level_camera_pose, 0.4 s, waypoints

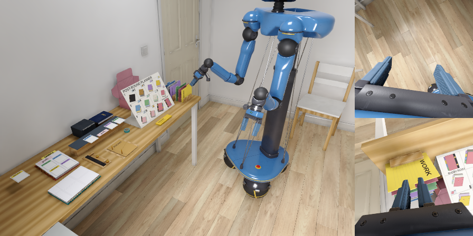R 95 763 1829, -55 82 15, -51 -19 -84, 20. L 380 778 1137, -30 89 -35, -37 23 90, 94. Base. Camera 919, -2 51 86, 100 4 0
R524691707445582515449481416020 L595694534470589465463523590094 B500500500

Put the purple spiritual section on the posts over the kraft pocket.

R521688723454588490425455452020
